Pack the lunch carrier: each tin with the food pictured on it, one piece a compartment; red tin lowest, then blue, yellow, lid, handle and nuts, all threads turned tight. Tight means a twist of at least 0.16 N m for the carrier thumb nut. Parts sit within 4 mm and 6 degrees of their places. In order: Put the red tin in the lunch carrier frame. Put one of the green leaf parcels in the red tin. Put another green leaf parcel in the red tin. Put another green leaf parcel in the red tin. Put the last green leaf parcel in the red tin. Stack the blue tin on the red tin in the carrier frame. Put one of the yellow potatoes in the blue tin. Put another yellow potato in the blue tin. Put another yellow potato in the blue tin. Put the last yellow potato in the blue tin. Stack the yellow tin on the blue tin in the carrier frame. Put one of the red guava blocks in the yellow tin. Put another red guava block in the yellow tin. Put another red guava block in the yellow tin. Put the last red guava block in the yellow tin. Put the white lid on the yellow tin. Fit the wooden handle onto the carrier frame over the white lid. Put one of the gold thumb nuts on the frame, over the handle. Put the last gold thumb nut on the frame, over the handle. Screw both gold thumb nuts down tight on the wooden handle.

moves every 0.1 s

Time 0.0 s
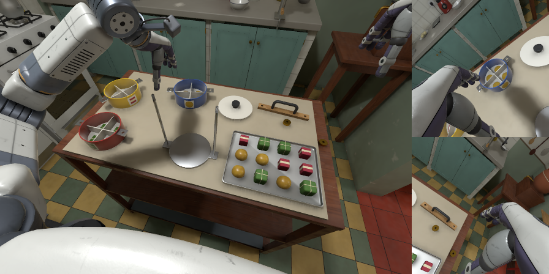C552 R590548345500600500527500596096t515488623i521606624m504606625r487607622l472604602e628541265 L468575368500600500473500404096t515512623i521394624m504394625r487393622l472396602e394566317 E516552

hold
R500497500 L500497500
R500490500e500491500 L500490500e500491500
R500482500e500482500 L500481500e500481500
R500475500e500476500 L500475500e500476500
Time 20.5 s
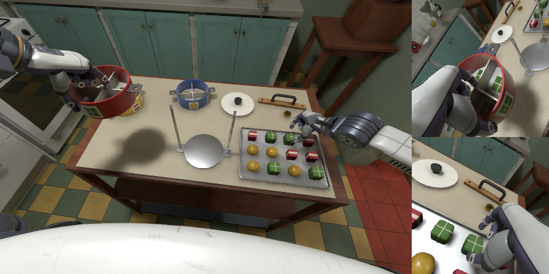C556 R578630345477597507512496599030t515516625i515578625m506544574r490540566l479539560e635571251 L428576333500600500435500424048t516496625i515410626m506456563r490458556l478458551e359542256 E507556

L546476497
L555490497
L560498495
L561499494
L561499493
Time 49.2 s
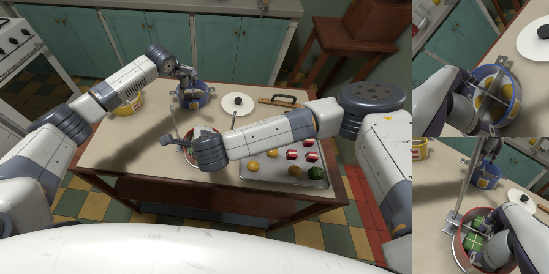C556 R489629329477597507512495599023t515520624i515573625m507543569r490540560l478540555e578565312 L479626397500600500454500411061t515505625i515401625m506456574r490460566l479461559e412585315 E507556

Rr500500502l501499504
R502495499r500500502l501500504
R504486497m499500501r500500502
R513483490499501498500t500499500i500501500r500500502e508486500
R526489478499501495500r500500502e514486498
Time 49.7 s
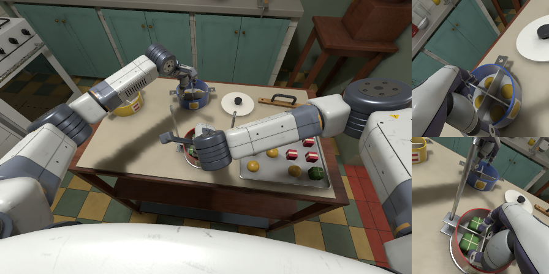C556 R491625327477597507512496599023t515520624i515574625m506543574r490540564l479539559e580562312 L479626397500600500454500411061t515505625i515401625m506456574r490460566l479461559e412585315 E507556

R539496470499500492500r500500502e522490494
R545500470499500492500e527492491
R545501477499500492500t500499500
R539501486499500493500
R536502496499500494500i500501500
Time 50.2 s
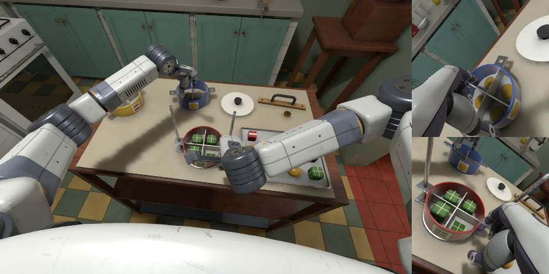C556 R512624315490599506512495599025t515519624i515575626m506543574r490540566l479539560e592558308 L479626397500600500454500411061t515505625i515401625m506456574r490460566l479461559e412585315 E507556

R540503503499500494500e534486483
R542504508499500493500
R538503511499500494500
R538503509499501494500t500499501
R544503506499501493500e532487475
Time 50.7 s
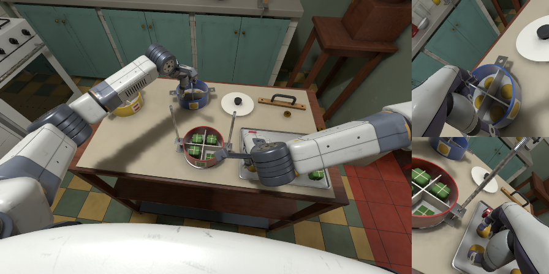C556 R532626319500600505512496599026t515518624i515575626m506543574r490540566l479539560e608553298 L479626397500600500454500411061t515505625i515401625m506456574r490460566l479461559e412585315 E507556

R551503500499500492500t500499500i500501500e533486469
R555501495499500492500e536485462
R555501491499500492500t500499500i500501500e536491457
R554501490499500492500e537501450
R553502489499500492500t500499500i500501500e535510441
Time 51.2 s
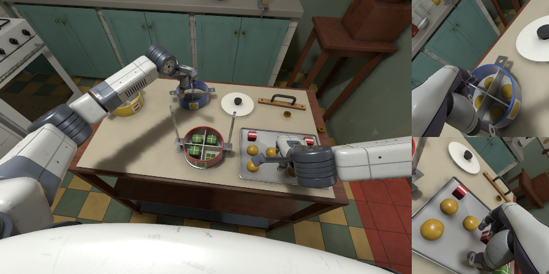C556 R560627316514599503511496599028t515517625i515576626m506543574r490540566l479539560e627548278 L479626397500600500454500411061t515505625i515401625m506456574r490460566l479461559e412585315 E507556

R555501489499501492500e532510436
R554501489499501492500t500499500i500501500e525507437
R554501489499500491500e519505438
R544504491499500493500
R530510495499500495500
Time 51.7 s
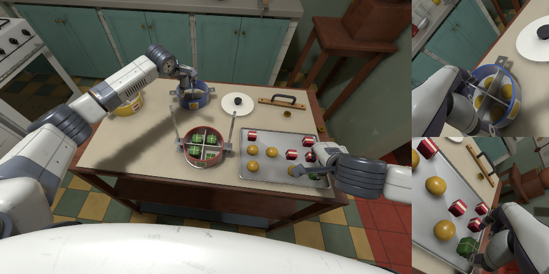C556 R587627311527596501511496599029t515516625i515577626m506543574r490540566l479539560e639551248 L479626397500600500454500411061t515505625i515401625m506456574r490460566l479461559e412585315 E507556

R515511498
R505506500500500499500
R501501500
hold
hold
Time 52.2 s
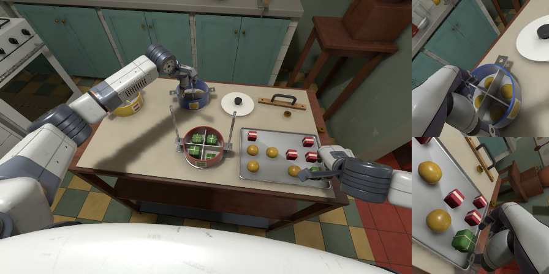C556 R591630310529596500511496599030t515516625i515577626m506543574r490540566l479539560e640552244 L479626397500600500454500411061t515505625i515401625m506456574r490460566l479461559e412585315 E507556

R500507500
R500513501500501500500
R500516501
R499514500
R499509499
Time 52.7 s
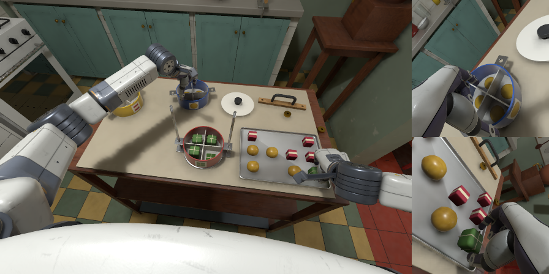C556 R591636310529596500512496599030t515516625i515577626m506543574r490540566l479539560e639554247 L479626397500600500454500411061t515505625i515401625m506456574r490460566l479461559e412585315 E507556

hold
hold
Rt501506500i500495500
hold
Rt500505500i500495500
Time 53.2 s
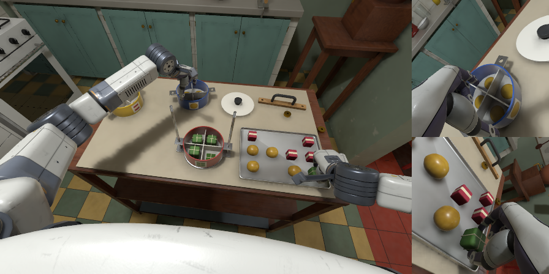C556 R591636310529596500512496599023t515521625i515574626m506543574r490540566l479539560e639554248 L479626397500600500454500411061t515505625i515401625m506456574r490460566l479461559e412585315 E507556

Rt500505500i500494500
Rt500504500
Rt500501500i500499500
Rt500504499i500495499r500500499
Rt501509498i501491498m501500497r500500497l500500497
hold
R500498500t500509498i501490498m500500497r500500497l501500497
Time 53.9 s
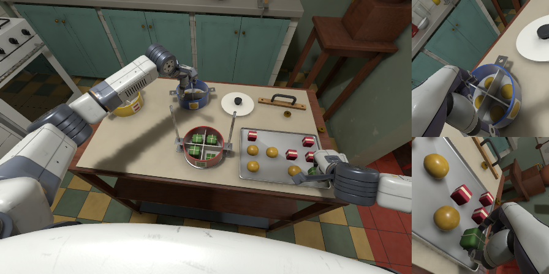C556 R591636310529596500512496599019t515523624i515571626m507543571r490540563l479539557e639554248 L479626397500600500454500411061t515505625i515401625m506456574r490460566l479461559e412585315 E507556

R500494500m500500497r500500497l501501498
R500486501m500500497l501501498
R500480500m500500497r500500497l500500498
R500478500m500500497r500500497l500500498
R500481500
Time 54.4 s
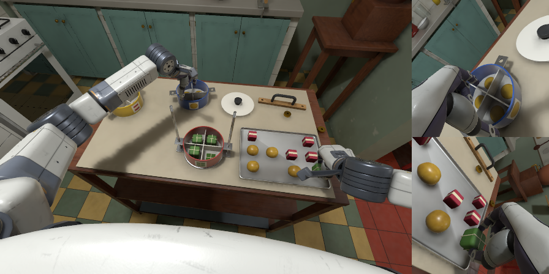C556 R591628310529596500512496599019t515523624i515571625m506543567r490540559l479540554e640552244 L479626397500600500454500411061t515505625i515401625m506456574r490460566l479461559e412585315 E507556

R500488501m500500497r500501497l500501498
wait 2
Rm500501498r499501499l500501499
hold
R496498501
R487493503m500501499r500502499l500500499
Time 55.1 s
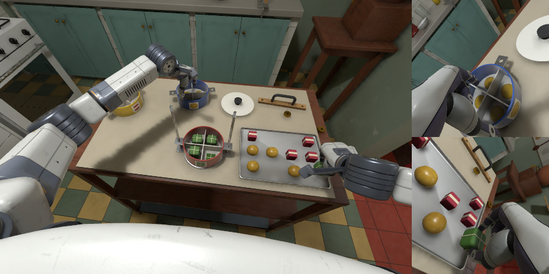C556 R590626311529596500512496599019t515523624i515571625m506544563r490541557l478542552e640551244 L479626397500600500454500411061t515505625i515401625m506456574r490460566l479461559e412585315 E507556

R473491508
R457493514
R446496516
R442497517e466505578
R442496517e458504574
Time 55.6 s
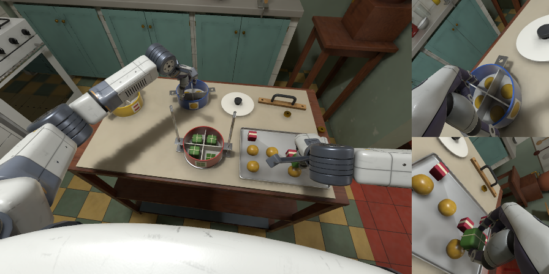C556 R569623316529596500512496599020t515523624i515571625m506545562r490543556l478542551e630553272 L479626397500600500454500411061t515505625i515401625m506456574r490460566l479461559e412585315 E507556

R442496517e452507567
R442496515e448510558
R441496512e444509552
R442494505
R447494495e445501537
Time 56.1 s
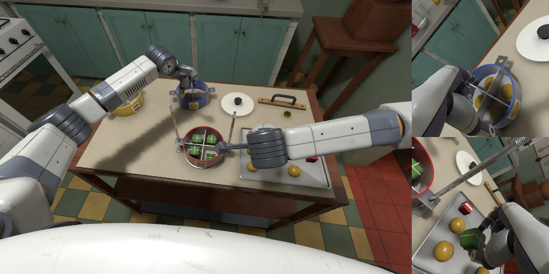C556 R543621323530596500513496599020t515523624i515571625m506545562r490543556l478542551e604557301 L479626397500600500454500411061t515505625i515401625m506456574r490460566l479461559e412585315 E507556

R454494486e447488532
R460493482e447479527
R462494484e448480521
R458496488500500500500e444479519
R457498497e445483513
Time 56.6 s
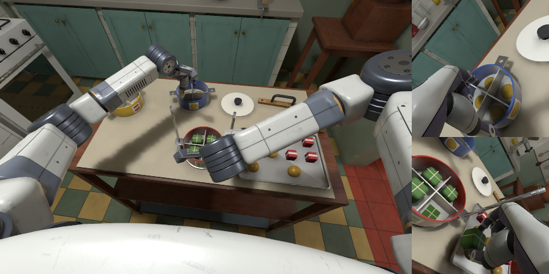C556 R518619316529596501512496599020t515523624i515571625m506545562r490543556l478542551e576550314 L479626397500600500454500411061t515505625i515401625m506456574r490460566l479461559e412585315 E507556

R459499508e455490508
R466499518
R477500527
R487509526
R493521520
